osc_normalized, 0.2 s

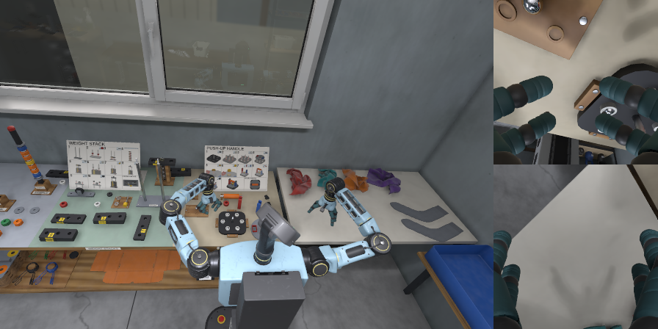R 378 -382 207, -1 0 -100, 65 76 -1, 112, tips 19 -66 131, 19 66 131, -19 66 131, -19 -66 131. L 519 210 52, -22 -11 -97, 45 -89 0, 34, tips 19 25 110, 19 -25 110, -19 -25 110, -19 25 110. Base. Camera -457 186 1236, 76 -12 -64, -7 -99 10

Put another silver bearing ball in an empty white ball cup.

[0.000, 0.000, 0.000, 0.000, 0.000, 0.000, -1.00, 0.000, 0.000, 0.000, 0.000, 0.000, 0.000, 0.000, 0.000, 0.000, 0.000, 0.000, 0.000, 0.072, 0.075, -0.027, 0.000, -0.010, 0.420, 0.38, 0.000, 0.000, 0.000, 0.000, 0.000, 0.000, 0.000, 0.000, 0.000, 0.000, 0.000, 0.000, 0.000, 0.000, 0.000]
